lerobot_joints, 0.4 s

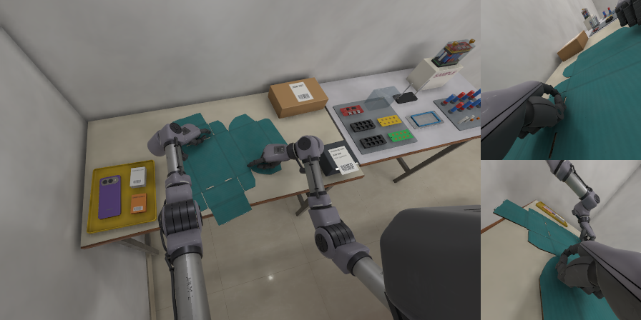R joints 42 -12 65 41 -90 -66, 620 -1 812, 4 27 -96, 16 95 27, 0, tips 33 78 95, 27 112 121, 5 40 64, -11 37 59, -27 36 54. L joints 65 11 22 51 -59 -66, 759 270 813, 20 -17 -96, -72 64 -27, 0, tips 32 -78 95, 27 -111 121, 5 -40 64, -11 -38 59, -27 -36 54. Torso joints 353. Base. Camera 213 181 1634, 47 -9 -88, -10 -99 5
{"right_j1.pos": 42.5, "right_j2.pos": -12.3, "right_j3.pos": 65.5, "right_j4.pos": 40.7, "right_j5.pos": -89.9, "right_j6.pos": -66.2, "right_grip.pos": 0, "right_thumb_x.pos": 32.6, "right_thumb_y.pos": 78.3, "right_thumb_z.pos": 94.6, "right_index_x.pos": 26.7, "right_index_y.pos": 112.2, "right_index_z.pos": 120.7, "right_middle_x.pos": 5.0, "right_middle_y.pos": 40.0, "right_middle_z.pos": 64.3, "right_ring_x.pos": -11.2, "right_ring_y.pos": 37.4, "right_ring_z.pos": 58.5, "right_little_x.pos": -26.7, "right_little_y.pos": 35.7, "right_little_z.pos": 54.4, "left_j1.pos": 65.0, "left_j2.pos": 10.5, "left_j3.pos": 22.4, "left_j4.pos": 50.6, "left_j5.pos": -58.6, "left_j6.pos": -65.8, "left_grip.pos": 0, "left_thumb_x.pos": 32.5, "left_thumb_y.pos": -78.4, "left_thumb_z.pos": 94.9, "left_index_x.pos": 26.6, "left_index_y.pos": -111.5, "left_index_z.pos": 120.6, "left_middle_x.pos": 5.0, "left_middle_y.pos": -40.1, "left_middle_z.pos": 63.9, "left_ring_x.pos": -11.2, "left_ring_y.pos": -37.5, "left_ring_z.pos": 58.9, "left_little_x.pos": -26.7, "left_little_y.pos": -35.7, "left_little_z.pos": 54.4, "t1.pos": 352.9, "forward.pos": 0.0, "left.pos": 0.0, "turn_left.pos": 0.0}

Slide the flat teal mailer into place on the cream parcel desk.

{"right_j1.pos": 37.6, "right_j2.pos": -12.0, "right_j3.pos": 72.6, "right_j4.pos": 39.4, "right_j5.pos": -91.2, "right_j6.pos": -64.5, "right_grip.pos": 0, "right_thumb_x.pos": 33.3, "right_thumb_y.pos": 77.9, "right_thumb_z.pos": 94.5, "right_index_x.pos": 25.6, "right_index_y.pos": 106.8, "right_index_z.pos": 122.7, "right_middle_x.pos": 5.0, "right_middle_y.pos": 40.0, "right_middle_z.pos": 64.2, "right_ring_x.pos": -11.4, "right_ring_y.pos": 37.4, "right_ring_z.pos": 59.3, "right_little_x.pos": -26.7, "right_little_y.pos": 35.7, "right_little_z.pos": 54.3, "left_j1.pos": 52.3, "left_j2.pos": 10.5, "left_j3.pos": 44.9, "left_j4.pos": 47.7, "left_j5.pos": -64.8, "left_j6.pos": -56.4, "left_grip.pos": 0, "left_thumb_x.pos": 32.5, "left_thumb_y.pos": -78.5, "left_thumb_z.pos": 94.9, "left_index_x.pos": 26.6, "left_index_y.pos": -108.1, "left_index_z.pos": 122.2, "left_middle_x.pos": 5.0, "left_middle_y.pos": -40.2, "left_middle_z.pos": 63.8, "left_ring_x.pos": -11.0, "left_ring_y.pos": -37.6, "left_ring_z.pos": 58.8, "left_little_x.pos": -26.7, "left_little_y.pos": -35.7, "left_little_z.pos": 54.4, "t1.pos": 355.0, "forward.pos": 0.1, "left.pos": 0.2, "turn_left.pos": 0.0}
